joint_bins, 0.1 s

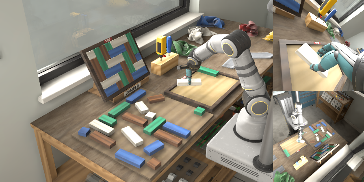R joints -34 20 -53 118 -20 22 56, 472 -163 88, 0 0 -100, 60 -80 0, 36, tips 13 14 105, 17 63 105, 3 63 105. Torso joints 482. Base. Camera -294 1177 959, 55 -65 -52, -78 -63 -3

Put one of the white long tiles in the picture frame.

166 129 159 120 145 124 89 67 128 128 128 128 128 128 128 128 128 128 128 128 128
